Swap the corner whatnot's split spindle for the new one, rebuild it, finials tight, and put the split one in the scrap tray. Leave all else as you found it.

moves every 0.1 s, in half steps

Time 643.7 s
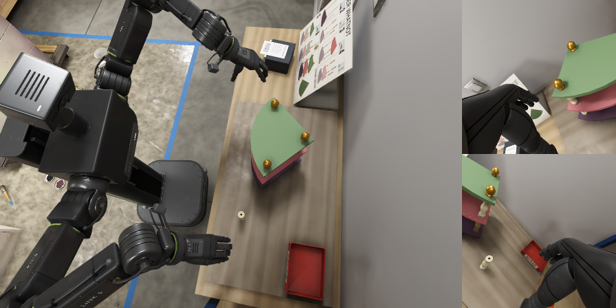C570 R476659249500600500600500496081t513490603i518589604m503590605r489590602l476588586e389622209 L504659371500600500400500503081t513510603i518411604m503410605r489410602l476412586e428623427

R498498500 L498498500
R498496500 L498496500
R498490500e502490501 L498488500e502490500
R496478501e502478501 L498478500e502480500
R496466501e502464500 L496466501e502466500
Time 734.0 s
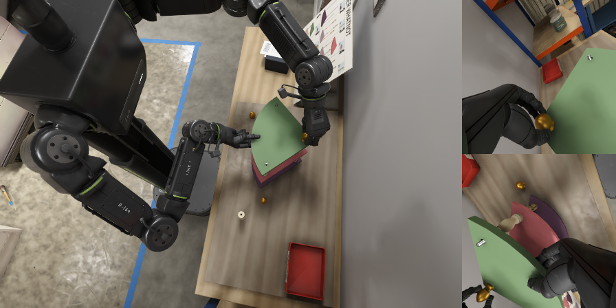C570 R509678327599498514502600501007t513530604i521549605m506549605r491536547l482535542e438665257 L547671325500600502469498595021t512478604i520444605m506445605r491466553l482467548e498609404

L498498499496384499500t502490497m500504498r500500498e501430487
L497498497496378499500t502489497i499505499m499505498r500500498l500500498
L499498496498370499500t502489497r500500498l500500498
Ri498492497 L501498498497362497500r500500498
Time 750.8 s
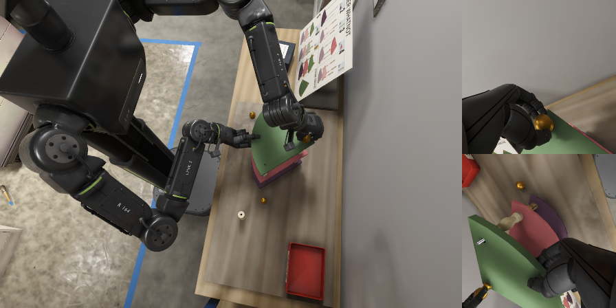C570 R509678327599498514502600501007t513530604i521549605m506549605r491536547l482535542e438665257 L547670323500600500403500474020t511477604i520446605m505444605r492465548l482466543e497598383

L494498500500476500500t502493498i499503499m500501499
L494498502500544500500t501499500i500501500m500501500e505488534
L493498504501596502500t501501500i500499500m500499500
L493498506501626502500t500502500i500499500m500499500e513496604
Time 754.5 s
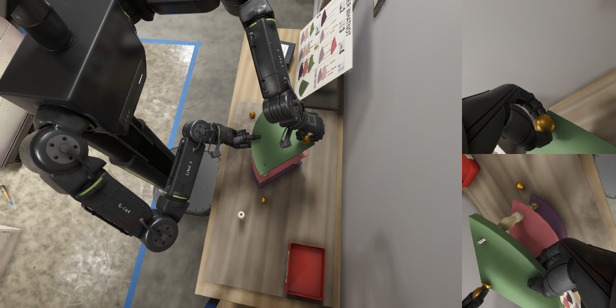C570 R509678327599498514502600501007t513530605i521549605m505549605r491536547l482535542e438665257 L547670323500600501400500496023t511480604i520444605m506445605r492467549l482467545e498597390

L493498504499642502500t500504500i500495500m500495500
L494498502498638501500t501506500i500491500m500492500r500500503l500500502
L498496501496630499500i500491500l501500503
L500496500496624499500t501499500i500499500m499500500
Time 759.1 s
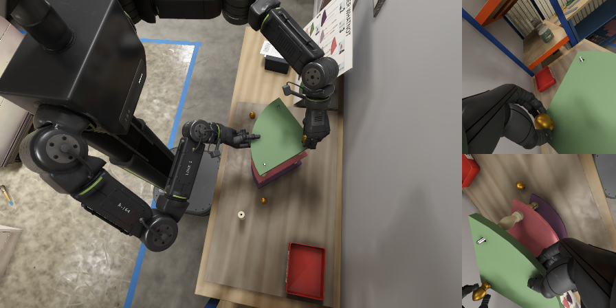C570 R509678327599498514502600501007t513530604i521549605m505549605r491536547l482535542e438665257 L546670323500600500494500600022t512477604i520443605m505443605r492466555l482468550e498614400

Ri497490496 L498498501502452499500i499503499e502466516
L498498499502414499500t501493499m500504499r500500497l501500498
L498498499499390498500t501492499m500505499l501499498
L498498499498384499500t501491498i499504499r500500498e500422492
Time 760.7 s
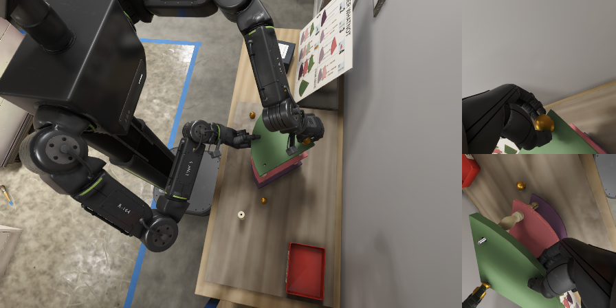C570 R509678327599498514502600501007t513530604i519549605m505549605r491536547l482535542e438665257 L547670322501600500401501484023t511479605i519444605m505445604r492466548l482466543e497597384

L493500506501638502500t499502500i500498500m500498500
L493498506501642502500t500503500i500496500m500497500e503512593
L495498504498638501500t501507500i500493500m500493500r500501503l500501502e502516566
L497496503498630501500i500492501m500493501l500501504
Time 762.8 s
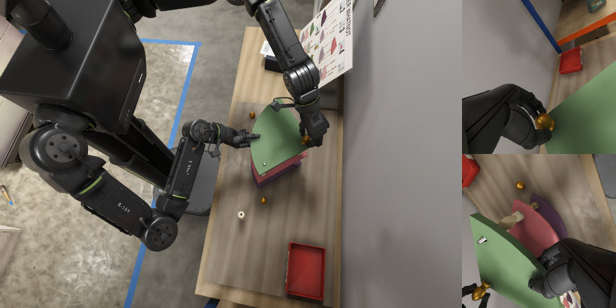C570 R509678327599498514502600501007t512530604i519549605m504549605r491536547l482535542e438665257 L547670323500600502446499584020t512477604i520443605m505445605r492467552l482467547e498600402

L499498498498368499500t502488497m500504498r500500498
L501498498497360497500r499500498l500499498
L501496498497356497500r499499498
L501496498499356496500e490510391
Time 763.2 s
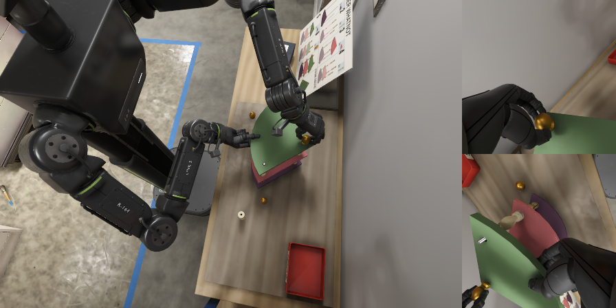C570 R509678327599498514502600501007t512530604i519549605m504549605r491536547l482535542e438664257 L546670322499600500402499519020t512477604i520444605m505445604r492467549l482466544e498598393

L500498500501364498500e482506378
L498496501501400498500t503488497m500503499r500499499l500499499
L496496499501442498500t503491498i499502500m500502500
Lt501497500i500501500m500501500l500500499
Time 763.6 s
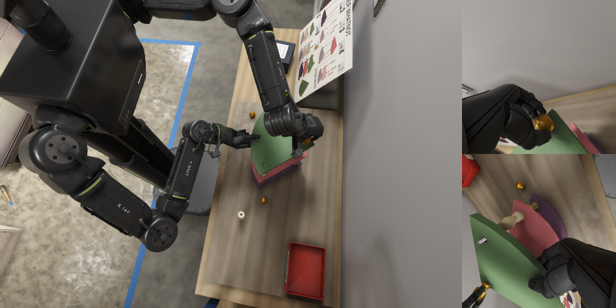C570 R509678327599498514502600501007t512530604i519549605m504549605r491536547l482535542e438665257 L547670322500600500407500463020t511478604i520445605m505445604r491466548l482465544e496598378

Lt500501500i500499500m500500499r500501501l500501501
Lt501501500m500499499
Lt501502500i500498500m500498500
Lt501502500i500497500m500497500
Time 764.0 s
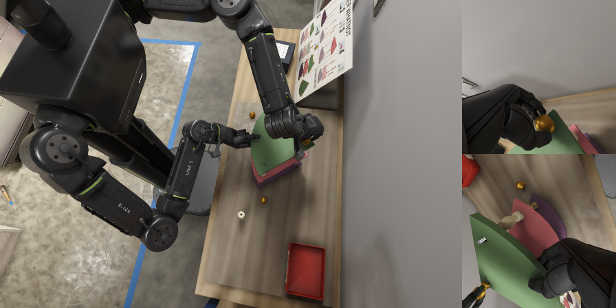C570 R510678327599498514502600501007t512530604i519549605m504549605r491536547l482535542e438665257 L547670322501600500410501457023t510480605i520444605m505444604r492466549l481466544e496598377

Lt501505500i500494500m500495501r500500501
Lm500495500r500500503l500500501
Lt501503500m500496501
Lr500501503l501501504
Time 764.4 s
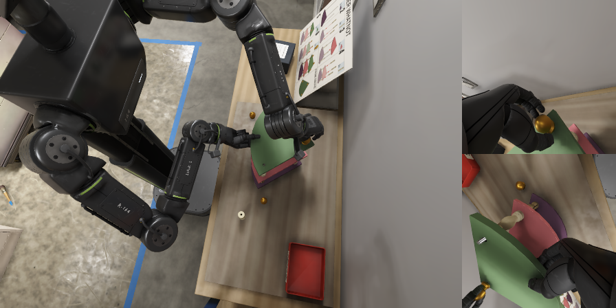C570 R509678327599498514502600501007t512530604i519549605m504549605r491536547l482535542e438665257 L547670322501600500410501457034t511484605i520438605m505438605r492467551l481466545e496599377

L497500503500506500500t501502500i500498500m500497500r500500502
L497500503500542500500i500498500r500500502l500500503
L497500503501586502500i500498500r500500502l500500501
L495498505501620502500l500500502
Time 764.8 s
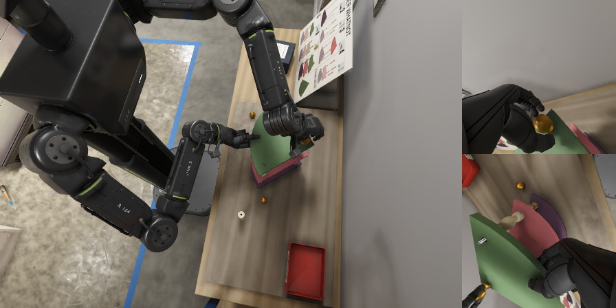C570 R509678327599498514502600501007t512530604i519549605m504549605r491536547l482535542e438665257 L546670322500600500406501467037t512486605i520436605m505436605r492467553l482467548e497598381

L495498505500636500500
L495498505498640501500r500499501
L495498505498640501500
L497496503498634501500r500499501
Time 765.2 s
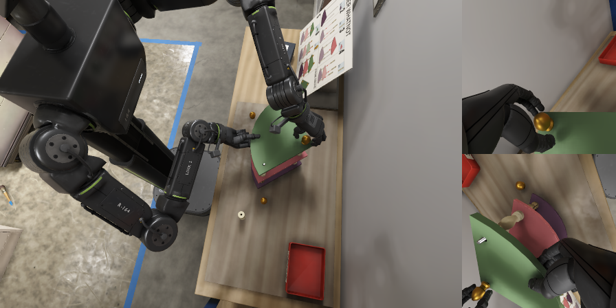C570 R509678327599498514502600501007t512530604i519549605m504549605r491536547l482535542e438665257 L546671322499600502412498547038t512486605i520435605m505435605r492466555l482467550e498598398

L501494502498628499500t500499500
L502494499495624497500
L502494499496626499500t501494499i500502500m500502500r500500499l500500499
L500496500494608500500t500495500i500504500m501504500r500501500l501500500
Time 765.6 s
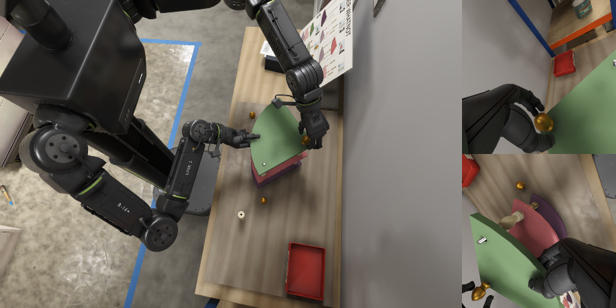C570 R509678327599498514502600501007t512530604i519549605m504549605r491536547l482535542e438665257 L546670323500600503462498592037t513485604i520436605m505436605r492466555l482467550e498607403

L496498501496574499500t500495500i500504500r500500501
L496500501496538499500t500497500i500504500m500504500r500500501
Lt500497500i500504500m500504500
Lt500497500i500504500m500504500
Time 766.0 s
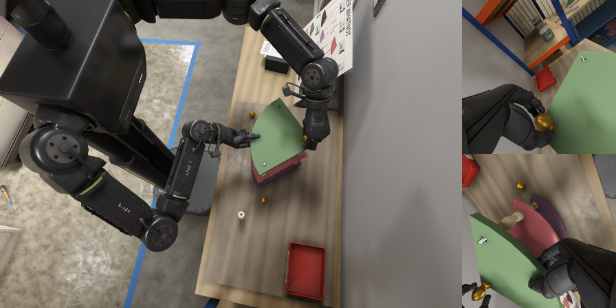C570 R509678327599498514502600501007t512530604i519549605m504549605r491536547l482535542e438665257 L546670322500600500493500600026t513479604i520441605m505441605r492466556l483467550e498614400

L496498501t500497500i500504500m500504500
Lt500496500i500504500m500504500
Lt500499500i500499500m500499500
L498498501500494500500t500496499i500501499m500501499r500500499
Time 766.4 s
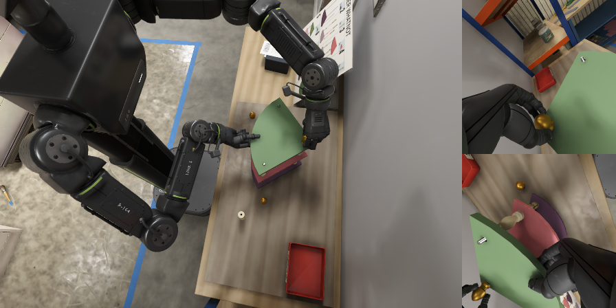C570 R509678327599498514502600501007t512530604i519549605m504549605r491536547l482535542e438665257 L546670322500600500494500600022t513478605i520443605m505443605r492466556l483467550e498614400

L498498501502460499500t501492498i499503499m500503499r500500498l500500498e502472514
L499498498502420499500t501489497i499506499m500506498r500500497
L497498497499392498500
L497498497498384499500t501489497i499506499r500500498l500500498
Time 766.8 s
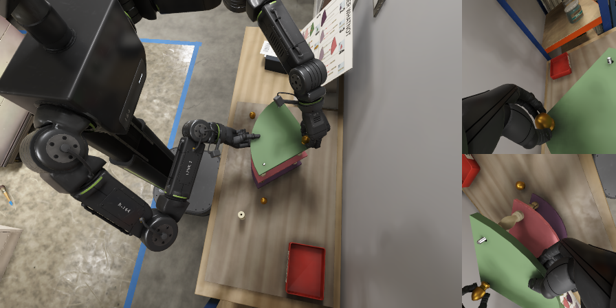C570 R509678327599498514502600501007t512530604i519549605m504549605r491536547l482535542e438665257 L547670322501600502454498589020t513477604i520444605m506445604r492466553l482467548e498607403

L497498497496382499500r500500498e499434473
L499498496496374499500t502488497r500500498l501500498
L501496496498366499500r500500498l501500498
L503496497499360496500
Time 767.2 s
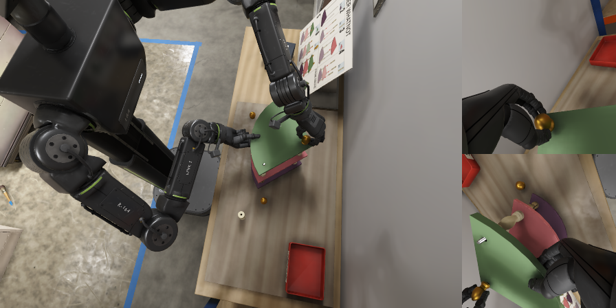C570 R509678327599498514502600501007t512530604i519549605m504549605r491536547l482535542e438665257 L546670322499600501413499548020t511477604i520444605m506445604r492466551l483467546e498598398

L503496497499356496500r500500498l500500498e493510402
L502496499499356496500e486508385
L500496500499376498500
L496498499501416498500t504487496i500503499r500499498l500499499
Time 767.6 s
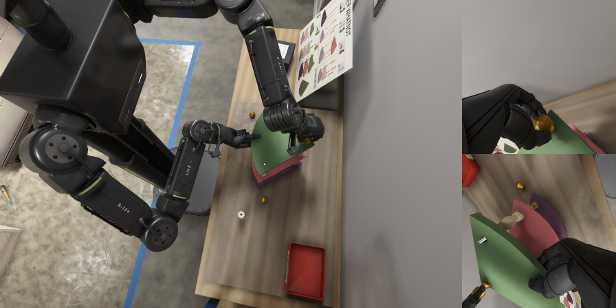C570 R510678327599498514502600501007t512530604i519549605m504549605r491536547l482535542e438665257 L547670322500600500403500475020t511478604i519446605m505445604r492467549l482467544e497598382

Ri499491497m500490495 L496496499
hold
L497492503t505487497m499503499r499499499l500499499
L496492501
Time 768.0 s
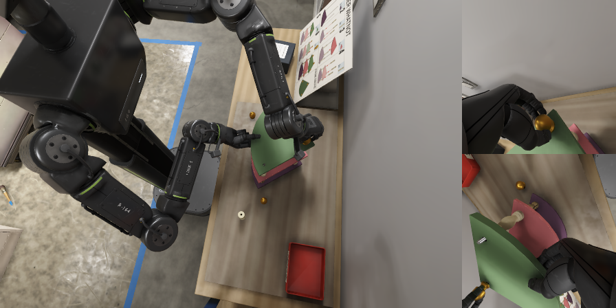C570 R510678327599498514502600501007t512530604i520549605m505549605r491536547l482535542e438665257 L547670322501600500410501457020t511478604i520445605m505445604r492465548l482466543e496600377

L498490501
hold
hold
Lt505486496r500499500
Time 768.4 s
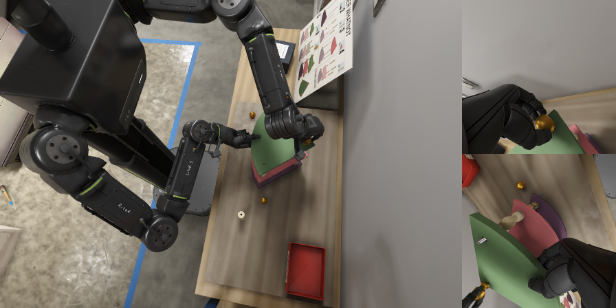C570 R510678327599498514502600501007t512530604i520549605m505549605r491536547l482535542e438665257 L547669322501600501410501457020t512478604i520445605m504445604r491465547l482465543e496599377

hold
hold
L496498501
L496502501t503490498i499503500m500502500
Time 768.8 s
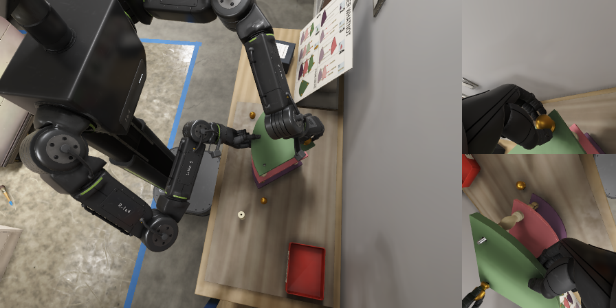C570 R510678327599498514502600501007t512530604i520549605m505549605r491536547l482535542e438665257 L547670322501600501410501457020t513478604i520445605m504445604r491464547l482465543e496599377

Lt501497499i500501500m500501500
L496502501t500501500i500499500m500499500
Lt500501500m500498500
Lt500501500i500498500m500497500
Lt500502500i500497500m500497500
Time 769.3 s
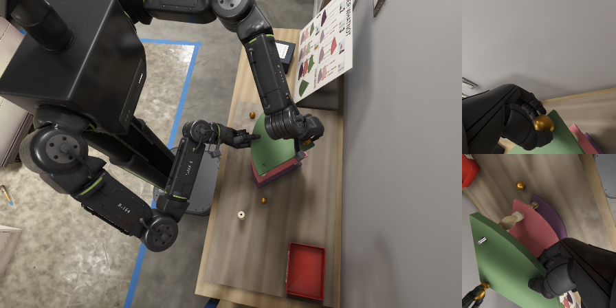C570 R510678327599498514502600501007t512530604i520549605m505549605r491536547l482535542e438665257 L547670322501600500410501457024t512480605i520444605m504443605r491464547l482465543e496600377

Lt500506500i500494500m500495500r500501501l500500501
Lm500495500r500501504l501502502
Lt500504500i500496500m501496500r500501503l500502504
Lt500501500i500498500r500501506l500501503
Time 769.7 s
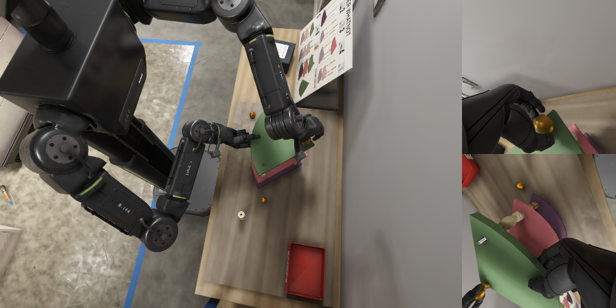C570 R509678327599498514502600501007t512530604i520549605m505549605r491536547l482535542e438665257 L547670322500600500410501457035t512485605i520438605m505438605r492466550l482467545e496600377

L497498503500506500500t500501500i500497500m501498500l500500502
L499498502500544500500m500498501l500500501e507488533
L499498502500586500500r500500502l500500501
L497498505501620502500l500500501e517498603
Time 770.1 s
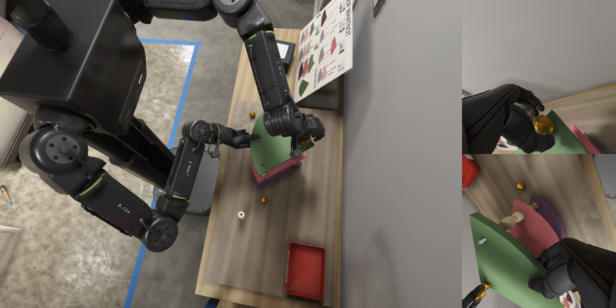C570 R509678327599498514502600501007t512530604i520549605m505549605r491536547l482535542e438665257 L547670321501600501403501474038t512486605i520435605m505436605r492466554l482467547e497598381

L495498505501634502500l501500501
L495498505498640501500l501500501
L497498505498640501500l500500501e502512582
L497498503498636499500l500500502
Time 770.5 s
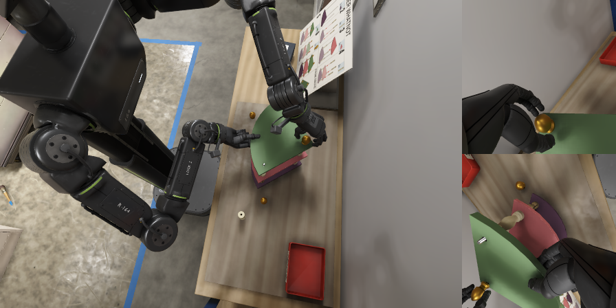C570 R509678327599498514502600501007t512530604i520549605m505549605r491536547l482535542e438665257 L546670322499600502412498547038t512486605i520435605m505435606r492466555l482467548e498599398

L500496500498628499500t500499500m500501500
L502494499496624499500
L502496499496626499500t501494499i500502500m500503499l501500500
L499498502494608500500t500495500i500505500m500505500
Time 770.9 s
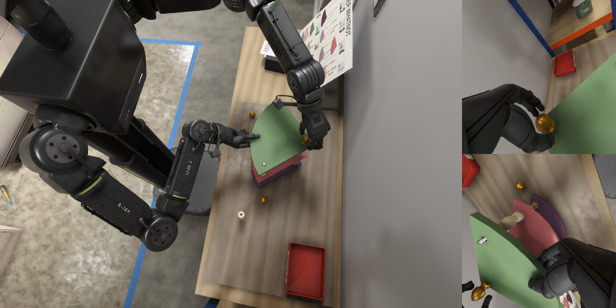C570 R509678327599498514502600501007t512530604i520549605m505549605r491536547l482535542e438665257 L547670322500600503454498589037t512485605i520435605m505436606r492466555l482467550e498608402

L496498501494574500500m500505500
L496498501496538499500t500497500i500505500m500505500
L496498499t500496500i500505500m500505500
Lm500505500
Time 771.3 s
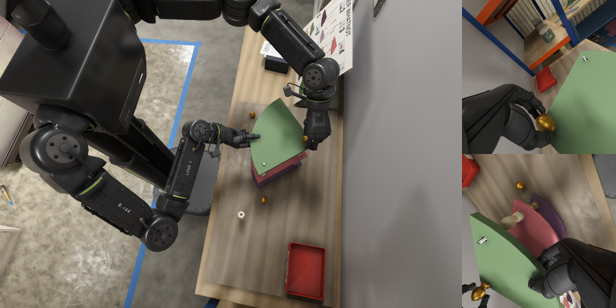C570 R509678327599498514502600501007t512530604i520549605m505549605r491536547l482535542e438665257 L547670322500600500493500600026t513480604i520441605m505442605r492466555l483467550e498614399

Lt500496500i500505500m500505500
Lt500501500i500505500m500505500
Lt500499500i500501500m500501500
L496500501502494499500t501494498i499501499m500502498
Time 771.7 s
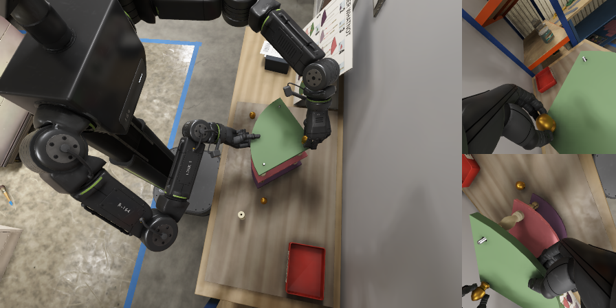C570 R509678327599498514502600501007t512530604i520549605m505549605r491536547l482535542e438665257 L547670322500600500494500600022t512480605i520445606m505446606r492466555l483467550e498614399

L499500502502458499500t501488497i499503499m500504498r500500498l500500498e501474518
L498498501502418499500t501486497i499505499m500505498
L498498501500390500500r500500497
L498498499498384499500i499506498m500505498l500500498
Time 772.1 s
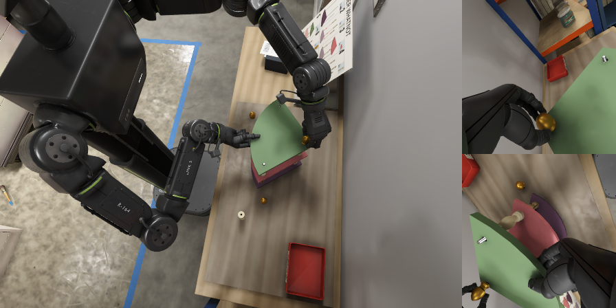C570 R509678327599498514502600501007t512530604i520549605m505549605r491536547l482535542e438664257 L547670322500600502469498595019t512477604i520444605m505447605r492466554l482467548e498607402

L498498499496378499500i499506498r500500498e500438477
L498498499496372499500t503489497r500500498l501500498
L499496498498364499500t504488497r500500498l501499498
L501496498499358496500
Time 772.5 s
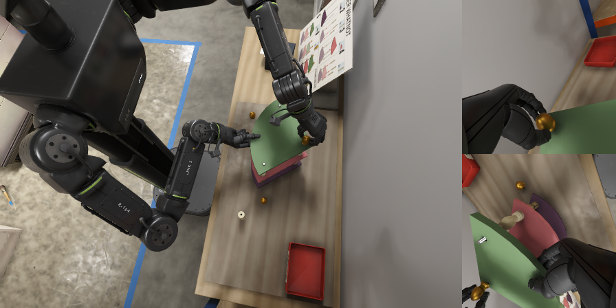C570 R509678328599498514502600501007t512530604i520549605m505549605r491536547l482535542e438665257 L547670322499600501412498547019t511477604i520445605m505447605r492466551l483467546e498599398

L499496498499356496500r500500498l500500498e494502396
L499496498499356496500e486504383
L498496499501380496500e482502391
L496496499501420498500t504487497m500502499r500499499l500499499
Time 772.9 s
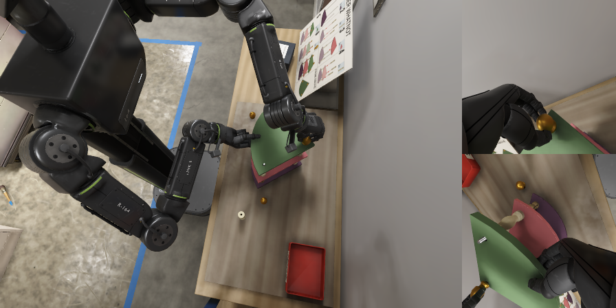C570 R509678327599498514502600501007t512530604i520549605m505549605r491536547l482535542e438665257 L547670322500600500404500473019t511479604i520446605m505448604r492467549l482467544e497599382

hold
L496496501
Rt502519493i498490496 L497494503
L498492501t505487497r500499499l500499499
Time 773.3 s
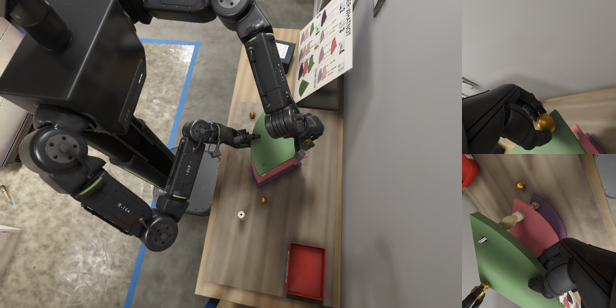C570 R509678327599498514502600501007t512530604i520549605m505549605r491536547l482535542e438665257 L547670322501600500410501457019t511479604i520446605m505448604r492466548l482466543e496599378

hold
hold
hold
Lr499499499
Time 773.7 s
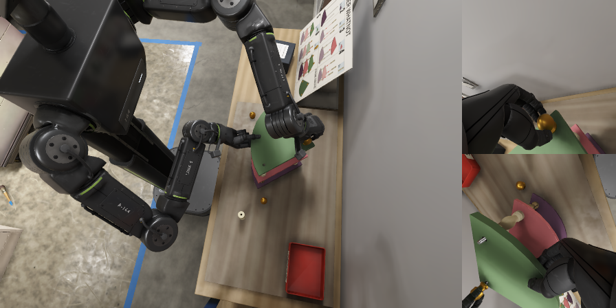C570 R510678327599498514502600501007t513529604i519549605m505549605r491536547l482535542e438665257 L547669322501600500410501457019t512479605i520445605m505448604r492465547l482465543e496599378

L496496501
hold
hold
L493482504e497480497
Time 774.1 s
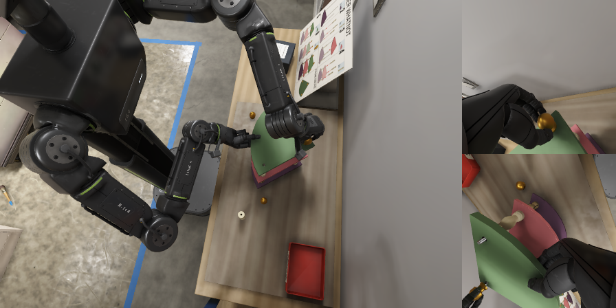C570 R509678327599498514502600501007t512529604i519549605m505549605r491536547l482535542e438665257 L547669322501600500410501457019t514478605i520445605m505448604r491464547l482465542e496599378

L484468511500504500500e496458509
L453466534500514500500e500436544
L417474561500526500500t500488497m500502500
L387482586501536502500
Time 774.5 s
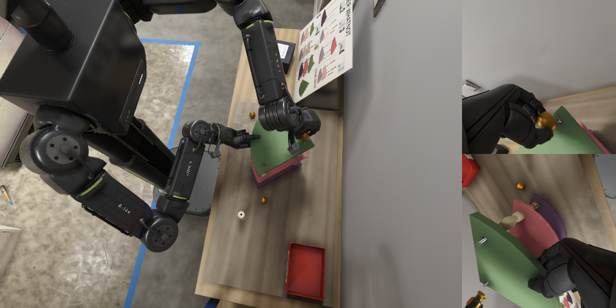C570 R509678327599498514502600501007t512529604i519549605m505549605r491536547l482535542e438665257 L542665325501600500407501463019t514477604i520444605m505448605r491464547l482465542e496590383

L368486599501540502500e488420613
L363492603501544502500e480422612
L364498601501544502500e475436605
L373514594501544504500e482476607
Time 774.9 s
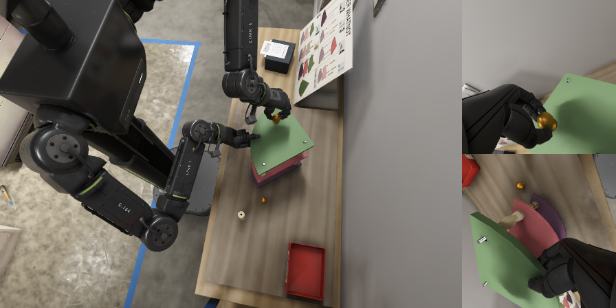C570 R509678327599498514502600501007t512529604i519549605m505549605r491536547l482535542e438665257 L522663341502600500401502485019t513477604i520443605m505447605r491464547l482465542e493579401

L387530586501544504500
L405552575501544504500
L423572565501546502500
L442594554501546502500e503590578
